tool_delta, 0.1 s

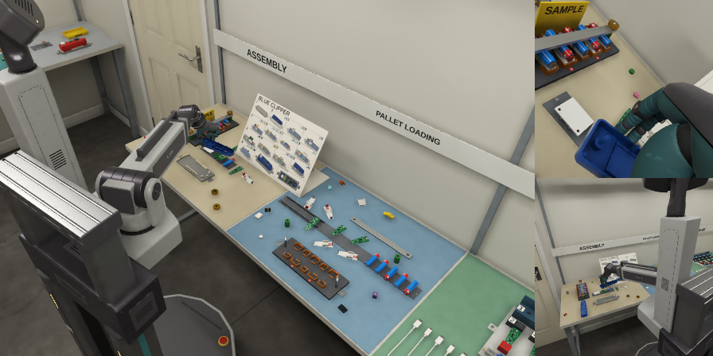R -274 1126 1584, -3 100 -2, 55 4 84, 43, tips 15 18 122, 24 76 123, 6 77 123, -8 29 64, -17 31 56. Base. Camera 2065, -1 65 76, 100 1 0

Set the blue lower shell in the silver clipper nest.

R548468523497499521485t502521495i499488498m500489497r500500499l500500501 B500500500
